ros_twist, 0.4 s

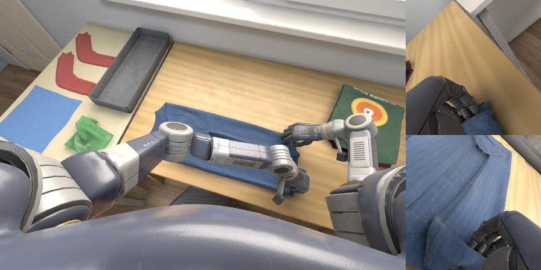R 375 -362 17, 1 2 -100, 25 97 2, 26, tips 15 29 123, 21 69 125, 4 71 125, -13 69 122, -28 71 109. L 194 -319 18, 0 -2 -100, 25 97 -2, 30, tips 15 -26 124, 21 -70 125, 4 -72 125, -13 -69 122, -27 -71 109. Base. Head 3 66. Camera 91 2 692, 41 2 -91, 5 -100 0

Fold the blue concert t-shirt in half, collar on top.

right_twist: {linear: {x: 0.000, y: 0.000, z: 0.000}, angular: {x: 0.00, y: 0.00, z: 0.00}}
right_gripper: {position: 0.009}
right_thumb: {thumb_x: 0.003, thumb_y: 0.032, thumb_z: -0.010}
right_index: {index_x: 0.000, index_y: -0.019, index_z: -0.004}
right_middle: {middle_x: 0.000, middle_y: -0.010, middle_z: -0.004}
right_ring: {ring_x: 0.000, ring_y: -0.003, ring_z: 0.000}
right_little: {little_x: 0.000, little_y: -0.003, little_z: 0.000}
left_twist: {linear: {x: 0.000, y: 0.000, z: 0.000}, angular: {x: 0.00, y: 0.00, z: 0.00}}
left_gripper: {position: 0.000}
left_thumb: {thumb_x: 0.005, thumb_y: -0.047, thumb_z: -0.016}
left_index: {index_x: 0.000, index_y: 0.026, index_z: -0.006}
left_middle: {middle_x: -0.001, middle_y: 0.017, middle_z: -0.003}
left_ring: {ring_x: 0.000, ring_y: 0.003, ring_z: -0.001}
left_little: {little_x: 0.000, little_y: 0.004, little_z: -0.001}
cmd_vel: {linear: {x: 0.000, y: 0.000}, angular: {z: 0.000}}
head: {pan: 0.00, tilt: 0.00}
